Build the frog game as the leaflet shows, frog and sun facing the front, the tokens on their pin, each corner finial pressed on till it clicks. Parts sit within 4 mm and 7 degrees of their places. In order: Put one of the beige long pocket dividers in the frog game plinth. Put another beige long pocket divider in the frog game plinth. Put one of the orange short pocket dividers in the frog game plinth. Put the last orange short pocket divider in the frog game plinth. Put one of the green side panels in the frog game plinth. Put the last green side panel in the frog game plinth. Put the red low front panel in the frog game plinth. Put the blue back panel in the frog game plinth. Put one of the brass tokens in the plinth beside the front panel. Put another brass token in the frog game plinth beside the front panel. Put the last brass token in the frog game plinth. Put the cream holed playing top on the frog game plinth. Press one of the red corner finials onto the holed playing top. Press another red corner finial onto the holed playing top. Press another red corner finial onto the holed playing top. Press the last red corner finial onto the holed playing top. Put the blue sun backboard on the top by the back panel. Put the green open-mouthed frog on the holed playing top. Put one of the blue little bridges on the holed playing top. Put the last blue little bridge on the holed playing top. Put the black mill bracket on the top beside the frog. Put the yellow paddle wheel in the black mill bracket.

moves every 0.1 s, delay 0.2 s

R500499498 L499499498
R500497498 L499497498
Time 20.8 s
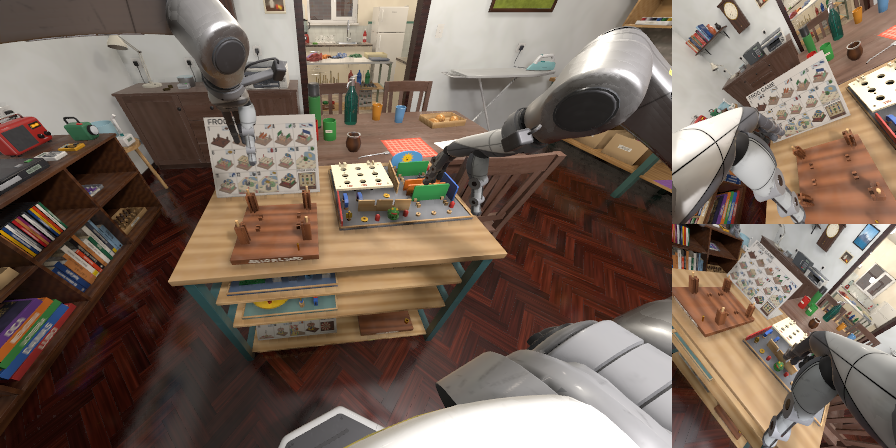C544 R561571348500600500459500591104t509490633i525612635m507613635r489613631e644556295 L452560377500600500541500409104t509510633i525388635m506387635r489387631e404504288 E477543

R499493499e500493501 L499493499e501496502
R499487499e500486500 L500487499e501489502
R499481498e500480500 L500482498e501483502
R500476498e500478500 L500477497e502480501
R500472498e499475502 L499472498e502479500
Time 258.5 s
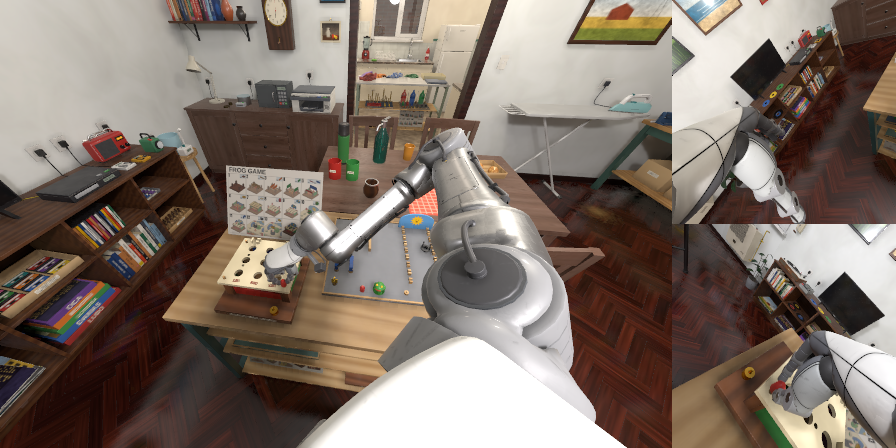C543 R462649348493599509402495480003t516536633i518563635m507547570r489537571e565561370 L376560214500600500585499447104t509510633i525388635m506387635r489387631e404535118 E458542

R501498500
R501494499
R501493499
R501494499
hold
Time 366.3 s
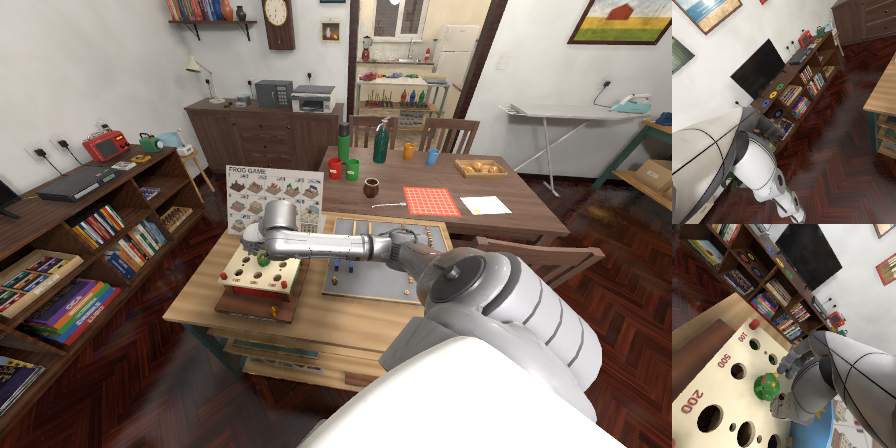C543 R443642371504597523403498524038t514524634i525577635m507578635r489543571e551616351 L376560214501600500585499447104t509510633i525388635m506387635r489387631e405535118 E458542

R557498515494497500500m500497500
R557506515494497501500t500503500
R556514515493496501500i500497500m500499500
R555518514493496500500t500499500i500499500
R552523514494497500500t500499500
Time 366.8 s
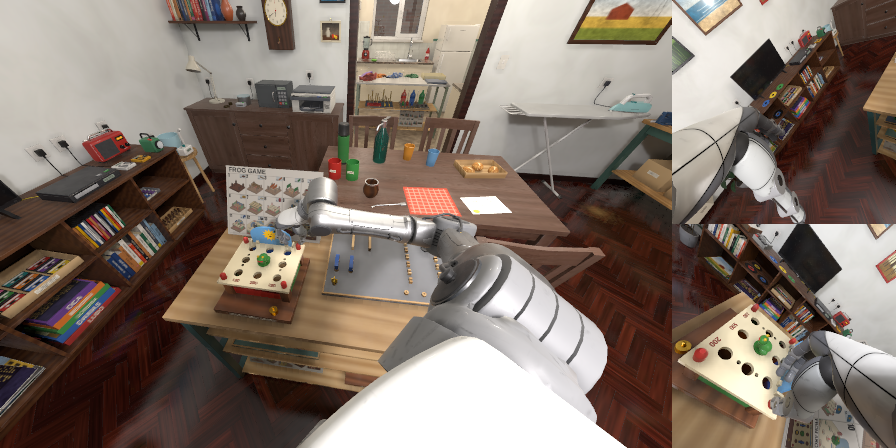C543 R470637378501599514402498518030t515527634i525573635m507573635r489543571e578604351 L376560214501600500585499447104t509510633i525388635m506387635r489387631e404535118 E458542

R548527513495497500500t500505499i500498499m500498499r500500499
R540528510495497500500t500500501i500501500m500500501r501500500
R532528508496498500500t500501500i500501500m500500501
R523526506498499500500t500499501r500500501
R515523503499500500500i500501500
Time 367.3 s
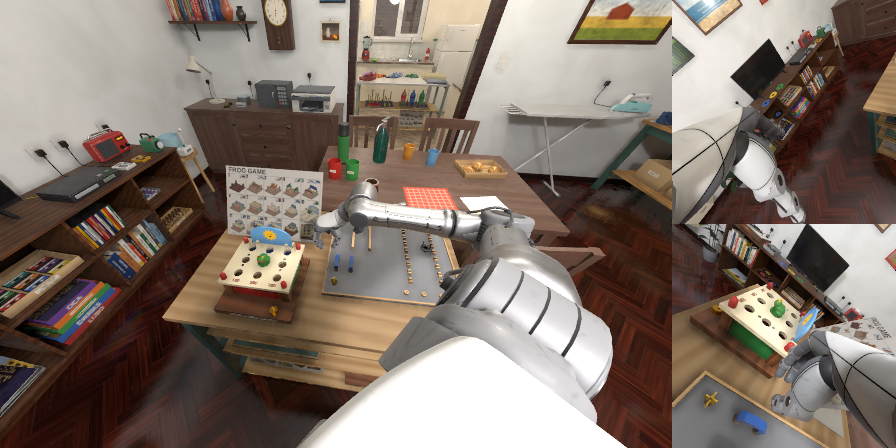C543 R496650386500600503401500512025t515530634i525571635m507572635r489543571e599594344 L376560214500600500585499447104t509510633i525388635m506387635r489387631e404535118 E458542

R507518501499500500500
R503511500
R501505499
hold
hold
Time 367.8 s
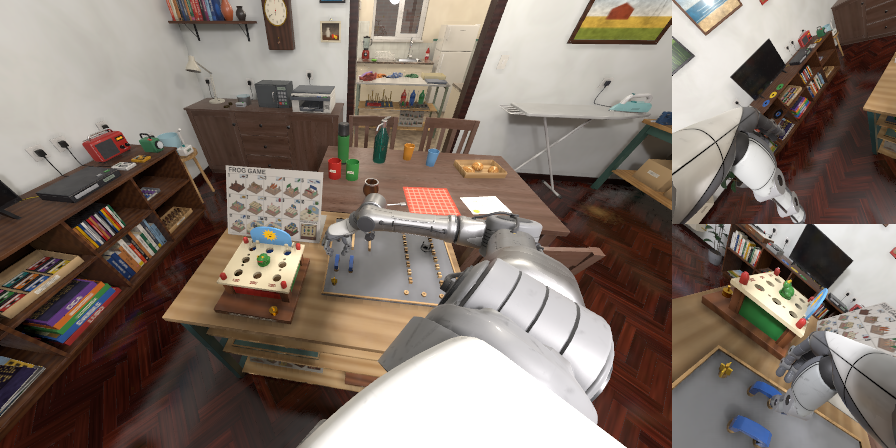C543 R503662388499600500401499511028t515529634i525573635m507572636r489543572e601596342 L376560214500600500585499447104t509510633i525388635m506387635r489387631e404535118 E458542

hold
R500505499500501499500
R500511499
R500513499501501500500
R500511499
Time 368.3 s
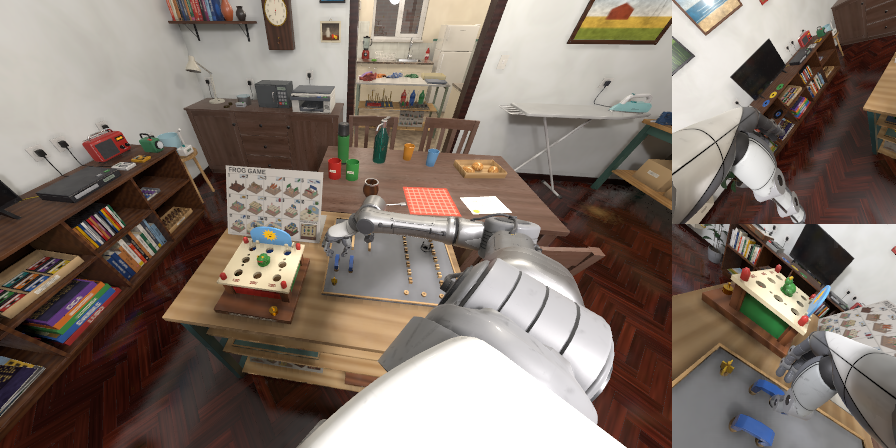C543 R503664387500600500401500511028t515529635i525573635m507572636r489543572e601597341 L376560214500600500585499447104t509510633i525388635m506387635r489387631e404535118 E458542

R500508499
R500505499
hold
hold
R501499499
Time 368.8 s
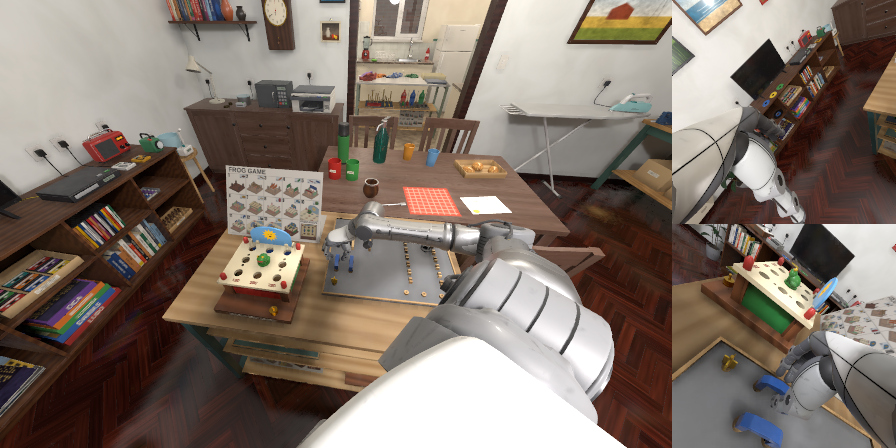C543 R502669387500600501401500512028t515529635i525573635m507572636r489543572e600600340 L376560214500600500585499447104t509510633i525388635m506387635r489387631e404535118 E458542

hold
Rt500503500i500499501m500497500
Rt501506500i500496501m500494500
Ri500495500
Rt501505500i500493500m500494500
Rt501505500i500493500m500494500
Rt501505500i500494500m500494500
Rt500500499i500493499m500499499
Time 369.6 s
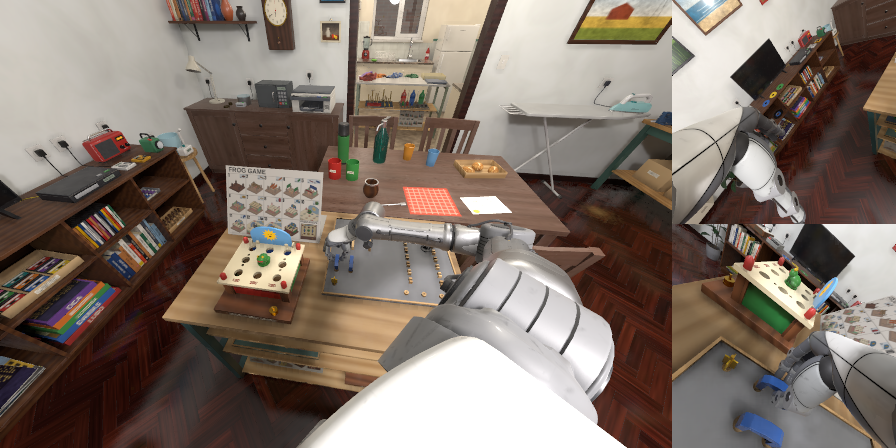C543 R503669387500600501401500512016t516535635i526567636m507566636r489543572e600600340 L376560214500600500585499447104t509510633i525388635m506387635r489387631e404535118 E458542

Rt501504499i500497499m500497499
Rt501511496i499496498m500495497r500500498
Rt502517495i499495498m499493497r500500497
Rt502517495i498493498m499493497r500500497
Rt502515496r500500497
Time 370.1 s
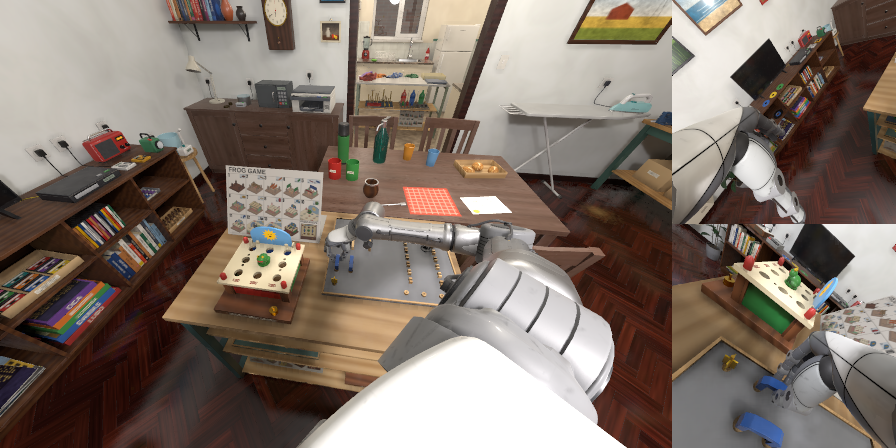C543 R503669387500600501401500512011t516536635i526562636m507562636r489543571e600600340 L376560214500600500585499447104t509510633i525388635m506387635r489387631e404535118 E458542

Rt501515495i498492497r500500497
Rt501515496r500500497
Rt501515495m500492496r500500497
Rr500498500
hold
